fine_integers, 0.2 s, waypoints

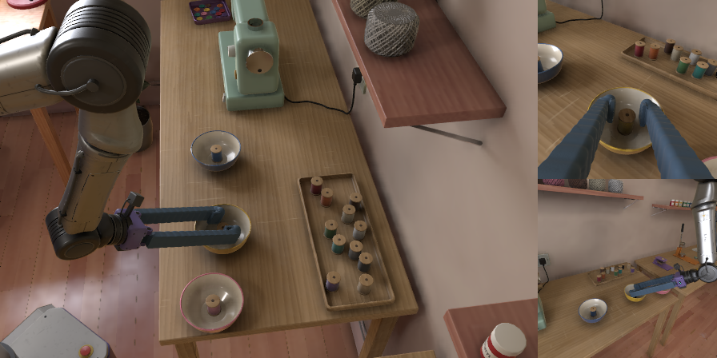R 576 -421 65, 76 -25 -60, -32 -95 0, 46. Camera 8 -950 1129, 54 37 -75, 57 -82 1
57577,-42079,6476,26536,-4268,13219,4636

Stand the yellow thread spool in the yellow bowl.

57626,-42087,6637,26541,-4267,13222,4636
